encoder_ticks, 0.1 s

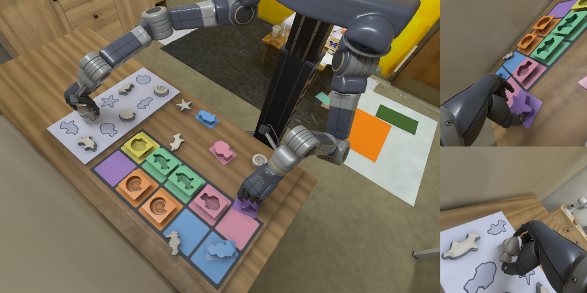R joints 42 79 -78 51 38 -81 74, 647 -458 99, 0 -1 -100, 44 -90 1, 44, tips 15 6 124, 15 86 125, 6 44 65, -10 42 57, -22 42 52. L joints 39 34 -47 107 26 -90 5, 508 181 83, 0 0 -100, -97 26 0, 37, tips 15 -11 124, 15 -83 126, 6 -44 74, -10 -40 66, -22 -39 60. Torso joints 592. Base. Camera 812 249 783, -45 -30 -84, -63 78 6
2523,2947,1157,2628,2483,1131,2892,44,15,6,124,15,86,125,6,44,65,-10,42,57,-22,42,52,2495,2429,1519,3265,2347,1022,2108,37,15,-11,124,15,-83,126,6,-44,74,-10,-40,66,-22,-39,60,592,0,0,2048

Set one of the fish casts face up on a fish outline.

2516,2950,1167,2577,2470,1099,2942,29,15,13,124,15,78,125,6,44,64,-10,42,57,-21,41,52,2496,2429,1519,3265,2347,1022,2108,37,15,-11,124,15,-83,126,6,-44,74,-10,-40,66,-21,-39,59,592,0,0,2048
